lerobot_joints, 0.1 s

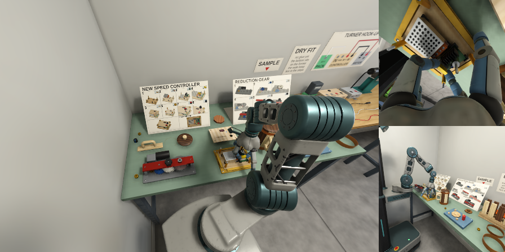R joints 83 -57 4 133 3 51 72, 289 -283 51, -13 3 -99, -19 -98 -1, 22, tips 0 -19 156, 98 0 156, 0 22 157, -97 0 156. Torso joints 574. Base. Camera 15 133 698, 65 -26 -71, -37 -93 0
{"j1.pos": 83.5, "j2.pos": -56.7, "j3.pos": 4.1, "j4.pos": 132.9, "j5.pos": 2.6, "j6.pos": 50.6, "j7.pos": 72.0, "grip.pos": 14, "thumb_x.pos": 0.0, "thumb_y.pos": -19.3, "thumb_z.pos": 156.3, "index_x.pos": 98.2, "index_y.pos": 0.0, "index_z.pos": 155.8, "middle_x.pos": 0.0, "middle_y.pos": 21.5, "middle_z.pos": 157.5, "ring_x.pos": -97.3, "ring_y.pos": 0.0, "ring_z.pos": 156.1, "t1.pos": 574.5, "forward.pos": 0.0, "left.pos": 0.0, "turn_left.pos": 0.0}

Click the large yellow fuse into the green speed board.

{"j1.pos": 83.4, "j2.pos": -57.4, "j3.pos": 3.6, "j4.pos": 134.1, "j5.pos": 3.4, "j6.pos": 49.1, "j7.pos": 72.3, "grip.pos": 5, "thumb_x.pos": 0.0, "thumb_y.pos": 4.7, "thumb_z.pos": 142.3, "index_x.pos": 97.9, "index_y.pos": 0.0, "index_z.pos": 156.0, "middle_x.pos": 0.0, "middle_y.pos": -20.1, "middle_z.pos": 126.3, "ring_x.pos": -97.2, "ring_y.pos": 0.0, "ring_z.pos": 156.1, "t1.pos": 574.3, "forward.pos": 0.2, "left.pos": 0.0, "turn_left.pos": 0.0}
